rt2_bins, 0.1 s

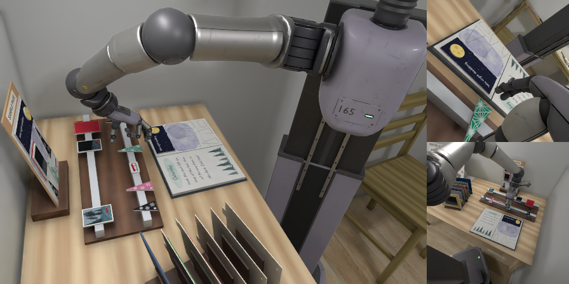R 158 -517 72, 1 0 -100, -58 81 0, 75, tips 13 -4 105, 20 84 105, 6 83 105, -8 34 55. Base. Camera 764 -127 623, -77 -20 -61, -33 94 11

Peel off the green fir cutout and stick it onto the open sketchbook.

0 128 128 128 128 128 128 17 128 128 128 128 128 128 128 128 128 128 128 128 128 128 128
